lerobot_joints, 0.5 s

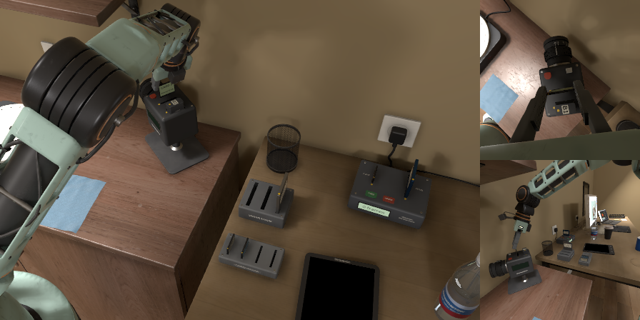R joints 2 40 50 91 -9 47 125, 513 405 201, -6 45 -89, 99 12 0, 41. Torso joints 14. Camera 294 -475 912, 29 61 -74, 90 -43 -1
{"j1.pos": 2.0, "j2.pos": 39.8, "j3.pos": 50.2, "j4.pos": 91.0, "j5.pos": -8.6, "j6.pos": 46.7, "j7.pos": 125.0, "grip.pos": 52, "t1.pos": 13.9}

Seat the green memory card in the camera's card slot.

{"j1.pos": 1.8, "j2.pos": 40.6, "j3.pos": 49.5, "j4.pos": 91.8, "j5.pos": -8.9, "j6.pos": 45.2, "j7.pos": 124.6, "grip.pos": 39, "t1.pos": 13.9}
